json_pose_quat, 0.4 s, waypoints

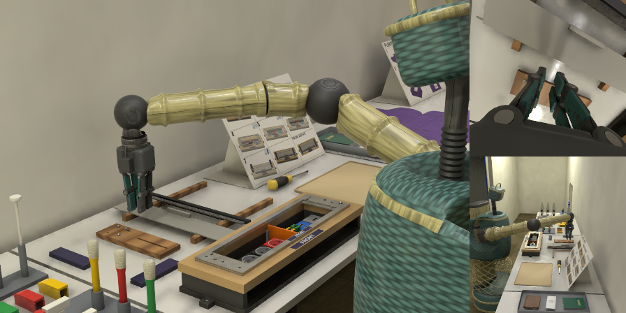R 800 209 79, -2 -1 -100, -92 -40 2, 18. Base. Camera -621 964 698, 77 -57 -30, -60 -80 -2
{"arm": {"position": [0.800, 0.209, 0.079], "rotation": [0.010, 0.837, -0.547, -0.004], "gripper": 0.018}, "base": [0.000, 0.000, 0.000]}

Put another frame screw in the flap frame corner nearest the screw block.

{"arm": {"position": [0.838, 0.252, 0.070], "rotation": [0.004, 0.925, -0.379, -0.001]}}
